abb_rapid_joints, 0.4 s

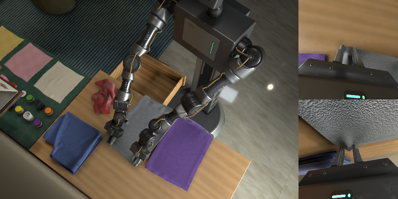R joints 63 0 -116 29 -22 -14 121, 742 -126 819, 62 5 -79, -7 100 0, 25. L joints 44 -15 -17 22 18 -31 12, 733 78 819, 63 4 -78, 6 -100 0, 25. Torso joints 879. Base. Camera 957 475 2482, -31 -33 -89, -69 72 -3
T_ROB_R: MoveAbsJ [62.8,-0.2,-115.8,28.7,-21.6,-13.7,121.3], vmax, fine, tool0;
T_ROB_R: g_MoveTo 25.3;
T_ROB_L: MoveAbsJ [43.7,-15.3,-16.8,22.3,17.6,-31.1,11.9], vmax, fine, tool0;
T_ROB_L: g_MoveTo 25.2;
Set_torso [878.5];
Set_base [0.0,0.0,0.0];

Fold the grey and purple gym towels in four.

T_ROB_R: MoveAbsJ [62.1,-1.0,-115.9,26.4,-21.6,-13.0,121.0], vmax, fine, tool0;
T_ROB_R: g_MoveTo 18.3;
T_ROB_L: MoveAbsJ [44.5,-15.3,-16.5,20.5,17.3,-30.6,12.5], vmax, fine, tool0;
T_ROB_L: g_MoveTo 18.2;
